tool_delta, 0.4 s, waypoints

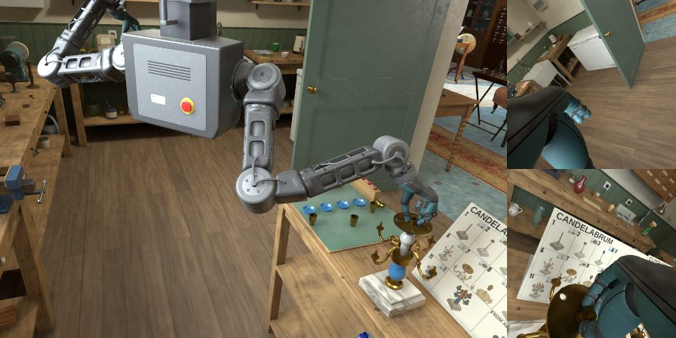R 480 569 861, 1 100 -5, 99 -2 -14, 15, tips 15 31 124, 24 62 125, 6 60 125, -10 43 56. L -498 290 1666, 0 100 0, -43 0 -90, 96, tips 15 12 123, 21 -106 124, 4 -106 125, -13 -107 122. Base. Camera 861, 3 46 89, 100 -6 0

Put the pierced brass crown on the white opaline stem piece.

R500499502499499499486t501515495i499491497m500494498r500500500 L500500500 B500500500
